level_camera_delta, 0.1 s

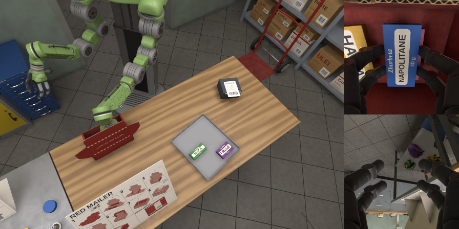R -709 1029 661, -28 85 -45, 86 0 -52, 49, tips 19 -33 147, 18 33 146, -18 33 147, -18 -33 146. L -283 1125 459, 0 100 0, 84 0 54, 44, tips 18 29 146, 18 -30 146, -18 -30 146, -18 30 146. Base. Camera 2009, 4 88 47, 100 -4 0

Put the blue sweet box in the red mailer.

R500500500500500500500t500500500i500500500m500500500r500500500 L500500500500500500495t500499500i500501500m500501500r500499500 B500500500
